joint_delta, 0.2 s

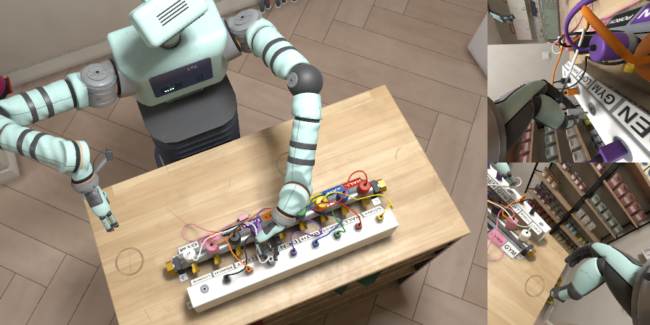R joints 105 101 -73 123 -115 87 -157, 442 -310 275, 0 0 -100, 100 0 0, 53, tips 13 6 104, 20 72 105, 6 72 105. L joints 118 37 -131 71 35 22 24, 677 41 146, 70 -11 -71, 10 99 -5, 3, tips 10 -27 104, 15 -46 106, 6 -38 52. Torso joints 256. Base. Camera 974 -88 1572, -38 11 -92, 37 93 -4

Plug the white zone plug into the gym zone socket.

R500499500500499501501501t500500500i500500500 L454529553493510530472497t505480493i502521490m500500500 B500500500
